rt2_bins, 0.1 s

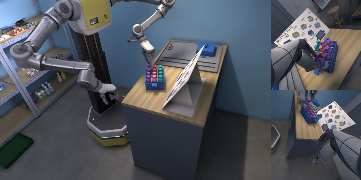R 550 -327 957, 0 0 -100, 34 94 0, 31, tips 13 18 134, 16 83 135, 7 47 80, -11 44 71. L 465 118 973, 3 1 -100, -99 13 -3, 7, tips 16 -35 134, 17 -68 135, 7 -48 68, -11 -46 60. Base. Camera 1291 -803 1700, -58 53 -62, 73 68 -11

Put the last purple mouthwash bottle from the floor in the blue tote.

0 128 128 128 128 128 128 179 128 128 128 128 128 128 128 128 128 128 128 128 128 128 119 128 128 128 255 128 128 128 128 128 128 128 128 128 128 128 128 128 128 128
